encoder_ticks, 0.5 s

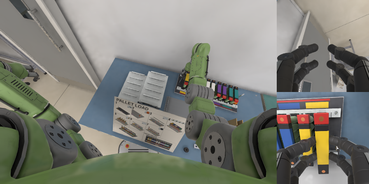R joints 17 31 24 41 135 119 53, 603 -380 110, -4 -8 -100, 37 93 -8, 18, tips 18 -18 145, 18 16 146, -18 17 146, -18 -17 146. L joints 48 -12 74 85 112 162 14, 400 520 383, 38 32 -87, -65 76 0, 17, tips 18 16 146, 18 -17 147, -18 -17 146, -18 16 146. Torso joints 838. Base. Head 0 62. Camera 99 0 816, 47 0 -88, 0 -100 0
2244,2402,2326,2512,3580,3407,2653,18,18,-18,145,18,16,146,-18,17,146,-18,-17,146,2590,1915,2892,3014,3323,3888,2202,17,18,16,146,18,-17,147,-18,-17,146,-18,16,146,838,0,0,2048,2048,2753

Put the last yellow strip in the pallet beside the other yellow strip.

2241,2400,2325,2516,3583,3403,2656,3,18,-1,138,18,-9,134,-18,-7,135,-18,9,133,2590,1915,2892,3015,3323,3888,2202,17,18,16,147,18,-17,147,-18,-17,146,-18,16,146,838,0,0,2048,2050,2753
